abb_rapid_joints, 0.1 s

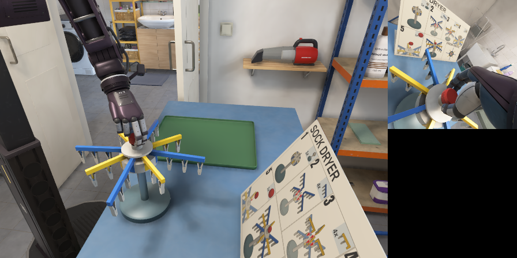R joints 50 118 -124 116 21 -48 156, 24 -561 222, 0 0 -100, -32 -95 0, 27, tips 11 18 104, 20 57 105, 5 58 105, -8 34 49, -18 33 45. Torso joints 920. Base. Camera -286 -998 556, 66 55 -52, 64 -77 -1
MoveAbsJ [49.6,118.2,-124.2,116.3,21.1,-48.3,156.4], vmax, fine, tool0;
g_MoveTo 27.3;
Set_thumb [11.2,17.8,104.3];
Set_index [19.9,57.2,105.0];
Set_middle [5.3,58.2,105.2];
Set_ring [-8.0,34.2,49.4];
Set_little [-17.6,33.1,44.6];
Set_torso [920.1];
Set_base [0.0,0.0,0.0];

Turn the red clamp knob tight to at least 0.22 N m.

MoveAbsJ [49.6,114.6,-116.7,112.1,49.7,-57.4,160.0], vmax, fine, tool0;
g_MoveTo 12.1;
Set_thumb [14.6,34.5,100.3];
Set_index [18.9,50.2,103.0];
Set_middle [5.2,50.0,103.1];
Set_ring [-8.0,35.2,47.4];
Set_little [-17.3,33.2,44.1];
Set_base [0.0,-0.1,0.0];
